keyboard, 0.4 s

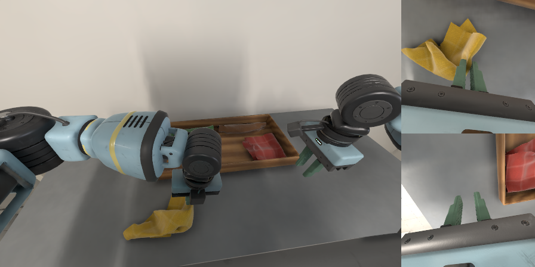R 280 350 225, -1 100 0, -12 0 99, 24. L -25 429 171, -14 99 -2, 98 14 12, 10. Base. Head -7 45. Camera 511, 0 70 71, 100 0 0

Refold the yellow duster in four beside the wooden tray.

L> d38 f26 w4 x2
